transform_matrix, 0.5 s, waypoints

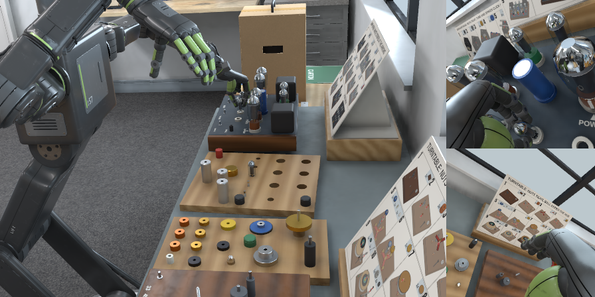R 420 -338 453, 0 0 -100, 97 -26 0, 96, tips 15 -12 123, 21 106 124, 4 106 125, -13 107 122, -28 104 102. L 415 448 101, 4 1 -100, -77 -63 -4, 10, tips 13 -34 123, 25 -60 125, 5 -59 125, -10 -43 56, -22 -42 51. Base. Camera 650 -1254 735, -16 89 -42, 99 14 -7
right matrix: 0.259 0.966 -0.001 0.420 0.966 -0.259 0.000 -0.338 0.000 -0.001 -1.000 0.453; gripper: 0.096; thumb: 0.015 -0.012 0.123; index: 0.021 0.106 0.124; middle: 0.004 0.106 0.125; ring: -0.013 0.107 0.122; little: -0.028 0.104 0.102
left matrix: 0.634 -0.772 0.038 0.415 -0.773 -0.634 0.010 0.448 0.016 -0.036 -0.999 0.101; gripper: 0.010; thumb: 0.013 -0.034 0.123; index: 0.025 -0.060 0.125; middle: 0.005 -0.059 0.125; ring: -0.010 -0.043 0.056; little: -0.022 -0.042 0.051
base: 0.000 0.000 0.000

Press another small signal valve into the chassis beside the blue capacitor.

right matrix: 0.259 0.966 -0.003 0.421 0.966 -0.259 -0.001 -0.337 -0.002 -0.003 -1.000 0.453
left matrix: 0.634 -0.773 0.024 0.414 -0.773 -0.635 0.003 0.448 0.013 -0.020 -1.000 0.098; gripper: 0.000; thumb: 0.018 -0.063 0.111; index: 0.021 -0.044 0.119; middle: 0.005 -0.044 0.118; little: -0.021 -0.041 0.051
